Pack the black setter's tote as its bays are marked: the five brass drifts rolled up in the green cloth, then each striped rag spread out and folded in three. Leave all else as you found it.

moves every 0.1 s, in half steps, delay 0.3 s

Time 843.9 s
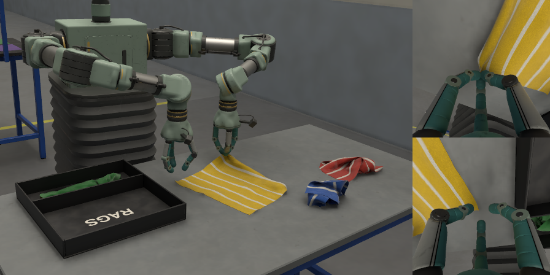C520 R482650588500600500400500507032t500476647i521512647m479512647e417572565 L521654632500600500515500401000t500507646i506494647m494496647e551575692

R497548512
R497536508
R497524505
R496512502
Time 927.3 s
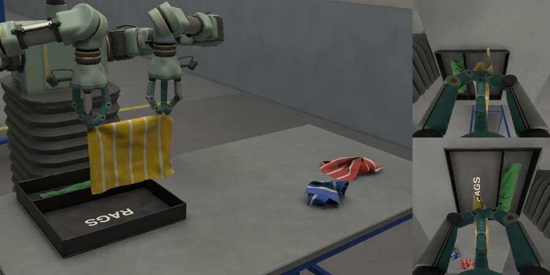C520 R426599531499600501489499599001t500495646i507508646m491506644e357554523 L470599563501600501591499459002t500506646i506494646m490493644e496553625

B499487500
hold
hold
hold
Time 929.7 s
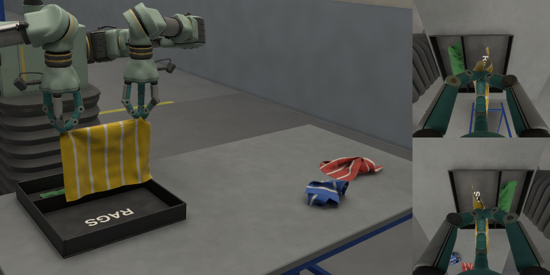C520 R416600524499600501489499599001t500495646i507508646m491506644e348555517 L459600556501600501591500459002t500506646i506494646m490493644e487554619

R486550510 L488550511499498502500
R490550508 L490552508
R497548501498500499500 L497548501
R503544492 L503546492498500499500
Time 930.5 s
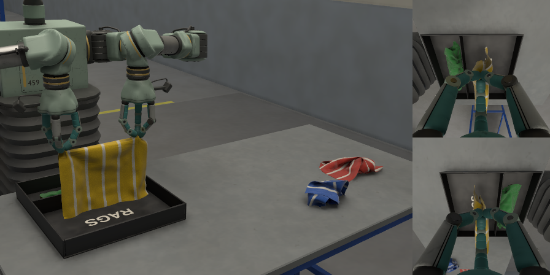C520 R414614525500600500489500599001t500495646i507508646m491506644e345565514 L457614557500600500592500460002t500506646i506494646m490493644e489564619

R520520473497500498500 L522518474497500498500
R519520474 L519518474497500498500
R519520474497500498500 L519518474497500498500
R519520474 L519520474497500498500
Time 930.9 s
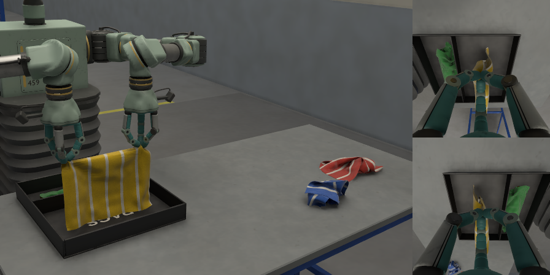C520 R417619520501600498489502599001t500495646i507508646m491506644e347568515 L461619552501600498592498460002t500506646i506494646m490493644e488567617

R519518474497500498500 L519520474497500498500
R517518473497500498500 L519520474497500498500
R519518471495500497500 L520520473495500497500
R517520473 L519520474
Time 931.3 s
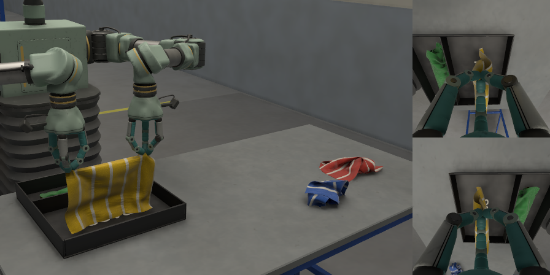C520 R420623516502600497489503599001t500495646i507508646m491506644e349570515 L464622548502600497592497460002t500506646i506494646m490493644e487569616

R519520474495500497500 L519520474
R519520474 L518520476497500498500
R517518478497500498500 L517518478
R514516478497500498500 L516516479495500497500
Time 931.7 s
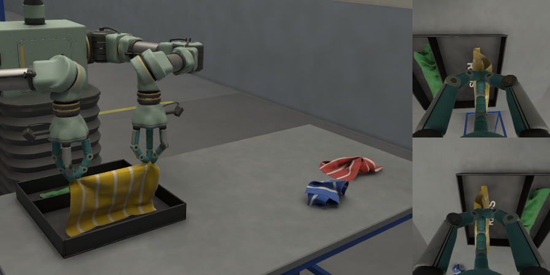C520 R424626512503600495489505599001t500495646i507508646m491506644e351571516 L467626543503600495592495460002t500506646i506494646m490493644e486571614

R510510485 L511510486
R507506490 L508506491
L503502495
R500500500
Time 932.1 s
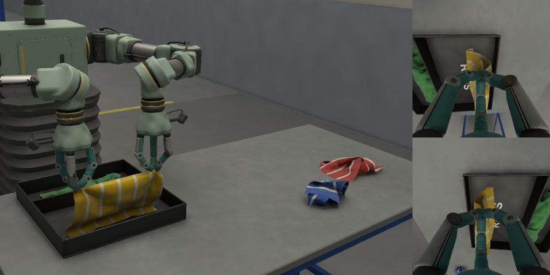C520 R427630507504600494490507599001t500495646i507508646m491506644e354573516 L470630539504600494592494460002t500506646i506494646m490493644e485573612

hold
R499498502
hold
hold
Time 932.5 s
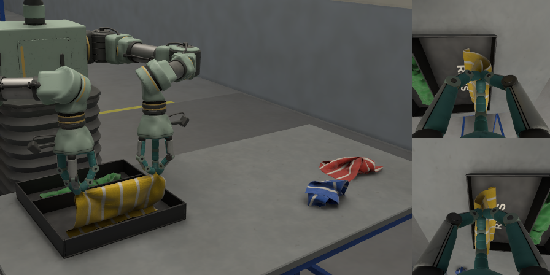C520 R428631506504600493489508599001t500495646i507508646m491506644e355574517 L471631537505600493591493460002t500506646i506494646m490493644e484574611

R497496505 L497496505
R495494508 L495494508
R490490512 L491490513503500499500
R486486517 L487486520
R481482521503498499500 L482482524
R478480526 L480480527502500501500
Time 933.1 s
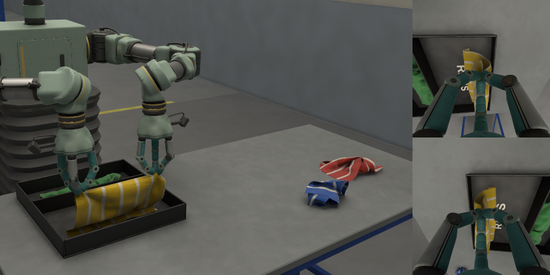C520 R428631506504600493490508599001t500495646i507508646m491506644e355574517 L471631538505600493591493460002t500506646i506494646m490493644e484574611

R476480530504500501500 L478480531503500502500
R475482531503500502500 L477480532
R477486532503500502500 L477484532503500502500
R477490532503500502500 L475490534503502502500
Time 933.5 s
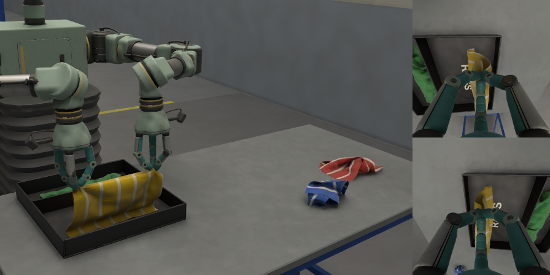C520 R426629509505600494489507599001t500495646i507508646m491506644e352573516 L469629541505600494591493460002t500506646i506494646m490493644e485572613

R475494534503500502500 L475496534503502502500
R474498533503500502500 L475500534503500502500
R473502535 L475502534503500502500
R474506533503500502500 L474504536503500502500
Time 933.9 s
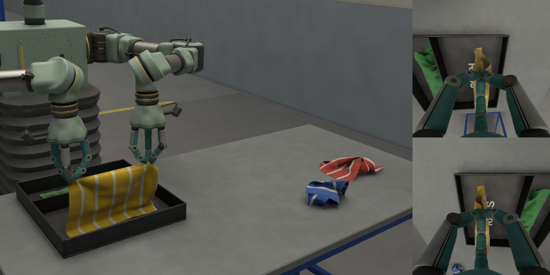C520 R421627514504600496489505599001t500495646i507508646m491506644e348572515 L465626546503600496591495460002t500506646i506494646m490493644e487571615

R475506534 L474506536503500502500
R475508534503500502500 L475506534503500502500
R475506534 L475506534503500502500
R474506533503500502500e491518499 L475506534503500502500e502504504
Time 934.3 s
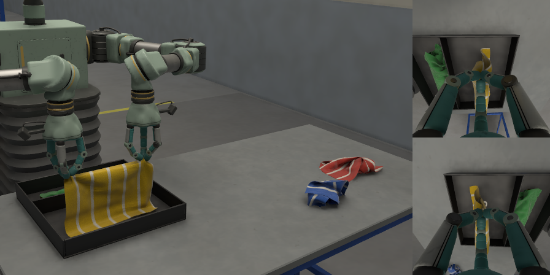C520 R417627520503600497489503599001t500495646i507508646m491506644e345573514 L461627552502600498591497460002t500506646i506494646m490493644e489572618

R476506530 L478506531e506518506
R480506527503500502500 L480504527502500501500
R486502522 L486502522502500501500
R489502517 L489502517
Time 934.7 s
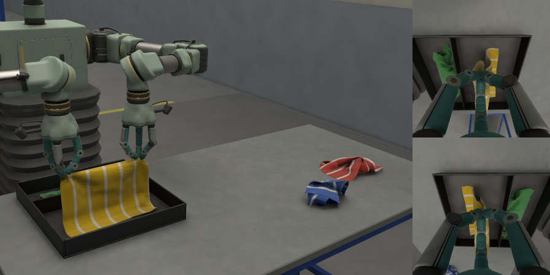C520 R414628524502600498489502599001t500495646i507508646m491506644e344574514 L457628556501600499591498460002t500506646i506494646m490493644e490573619

hold
hold
hold
hold
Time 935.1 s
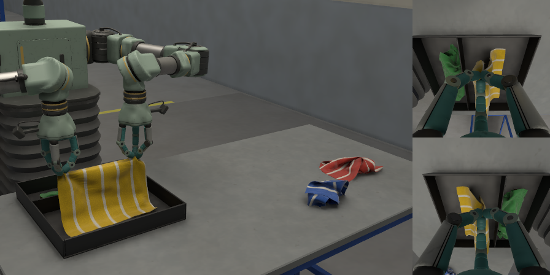C520 R411630528501600500489500599001t500495646i507508646m491506644e342576513 L455630560501600500591500460002t500506646i506494646m490493644e490575620

hold
hold
hold
hold
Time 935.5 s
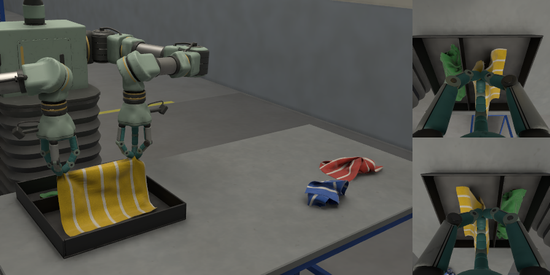C520 R411630528501600500489500599001t500495646i507508646m491506644e342577513 L455630560501600500592500460002t500506646i506494646m490493644e491575620

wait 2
R497496505 L497498505
R495498508 L495498508
R490498512499500502500 L491498513
R485498519 L488498518
R482500524 L482500524
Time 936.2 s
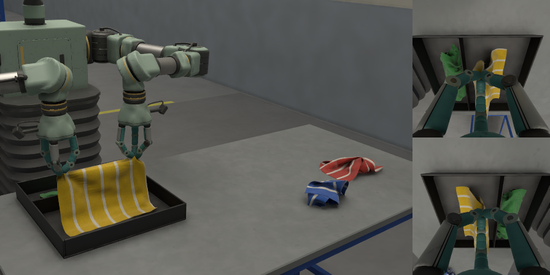C520 R411630529501600500489500599001t500495646i507508646m491506644e342577513 L454630561501600500591500460002t500506646i506494646m490493644e491575620

R479500529 L479500529
R478504531 L478506531
R479510529502500501500 L479510529499500502500
R482520524 L482520524
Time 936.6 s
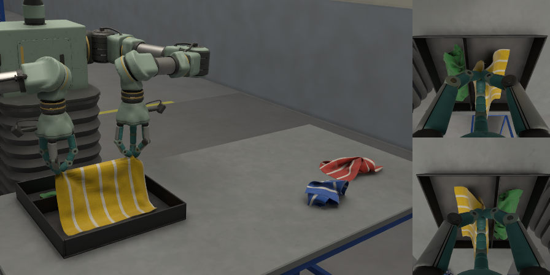C520 R409630531500600500489500599001t500495646i507508646m491506644e341577513 L452630563501600500592500460002t500506646i506494646m490493644e491575621

R486526517 L486526517
R490530512 L491530513
R492526509 L493528510
R494520506 L496520507
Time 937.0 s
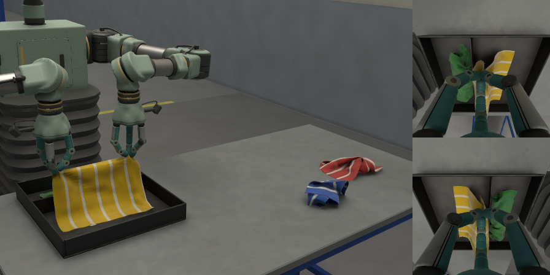C520 R406633536500600500489500599001t500495646i507508646m491506644e340579513 L449633568500600499592500460002t500506646i506494646m490493644e492578623

R497514505 L497512505
L498506503
hold
hold
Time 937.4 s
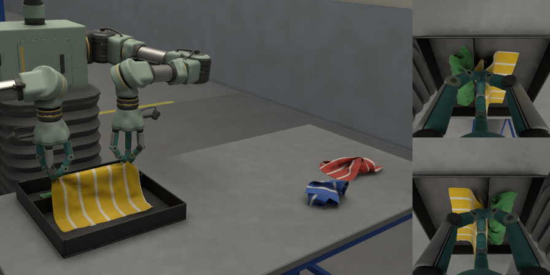C520 R405637537500600500489500599001t500495646i507508646m491506644e339582513 L448637568500600500592500460002t500506646i506494646m490493644e492581624

hold
hold
hold
hold
